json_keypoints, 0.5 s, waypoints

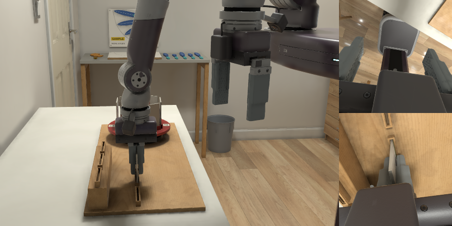R 475 -210 48, -1 0 -100, -95 32 1, 6. L 404 90 273, 0 0 -100, 0 -100 0, 94. Base. Camera 771 620 444, -40 -87 -28, -91 42 1
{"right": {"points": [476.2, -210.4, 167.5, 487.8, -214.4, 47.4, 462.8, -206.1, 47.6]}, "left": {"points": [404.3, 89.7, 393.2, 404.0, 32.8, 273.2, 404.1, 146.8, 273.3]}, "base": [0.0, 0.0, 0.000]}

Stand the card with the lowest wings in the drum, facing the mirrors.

{"right": {"points": [470.8, -244.2, 244.4, 477.8, -245.1, 124.2, 457.8, -241.2, 124.7]}, "left": {"points": [404.1, 89.9, 393.2, 404.0, 33.0, 273.2, 404.0, 147.0, 273.3]}}
